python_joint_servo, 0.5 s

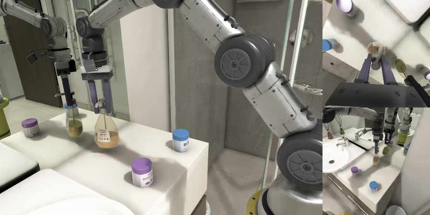R joints 28 42 -2 70 0 70 52, 482 -256 154, 0 0 -100, 98 18 0, 26. Camera 166 363 429, 20 -90 -38, -98 -19 -4
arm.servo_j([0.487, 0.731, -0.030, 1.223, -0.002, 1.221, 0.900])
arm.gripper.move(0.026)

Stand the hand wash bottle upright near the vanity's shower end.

arm.servo_j([0.488, 0.718, -0.034, 1.224, -0.006, 1.230, 0.883])
arm.gripper.move(0.017)
